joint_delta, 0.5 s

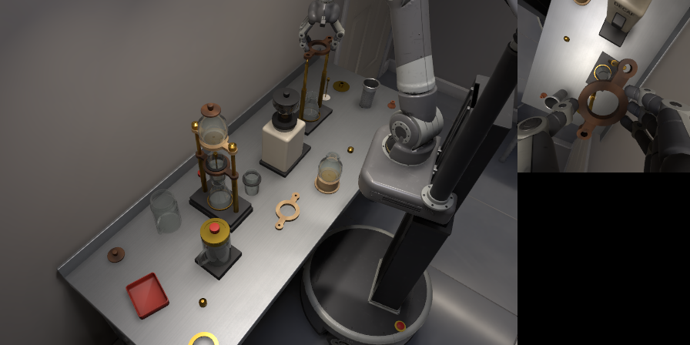R joints 31 21 -12 94 -17 78 -79, 476 -358 1166, 1 0 -100, 98 22 1, 84, tips 0 -55 176, 30 43 178, 0 51 178, -30 43 177. Torso joints 832. Base. Camera 123 1011 2064, 26 -59 -77, -91 -41 1

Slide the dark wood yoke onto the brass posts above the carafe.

R491541489551555392521485t500512499i500497500m500488499r500499500
